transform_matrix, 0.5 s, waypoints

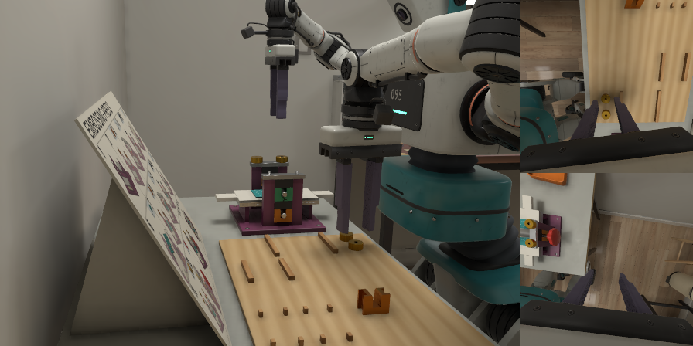R 314 -326 991, 0 0 -100, 1 -100 0, 60. L 283 166 852, 0 0 -100, 99 15 0, 38. Base. Camera 602 976 1122, -18 -96 -21, -98 18 2
right matrix: 1.000 0.009 -0.003 0.314 0.009 -1.000 0.004 -0.326 -0.003 -0.004 -1.000 0.991; gripper: 0.060
left matrix: -0.148 0.989 0.002 0.283 0.989 0.148 -0.001 0.166 -0.001 0.002 -1.000 0.852; gripper: 0.038
base: 0.000 0.000 0.000

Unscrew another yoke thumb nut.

right matrix: 1.000 0.009 -0.004 0.314 0.009 -1.000 0.004 -0.326 -0.004 -0.004 -1.000 0.991
left matrix: 0.586 0.811 -0.001 0.311 0.811 -0.586 0.000 0.108 -0.001 -0.001 -1.000 0.929
